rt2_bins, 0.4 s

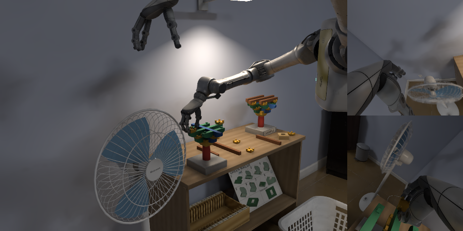R 641 -160 227, 2 3 -100, 58 82 3, 34, tips 15 26 134, 26 76 136, 7 77 136, -11 46 60. L 600 271 629, 0 0 -100, -100 0 0, 104, tips 9 10 133, 25 -112 135, 6 -113 135, -11 -113 131. Base. Camera 272 1029 629, 35 -90 -26, -94 -35 -5

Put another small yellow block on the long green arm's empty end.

0 128 128 131 128 128 128 150 128 127 128 128 128 128 128 128 128 128 128 128 128 128 128 128 128 128 0 128 128 128 128 128 128 128 128 128 128 128 128 128 128 128
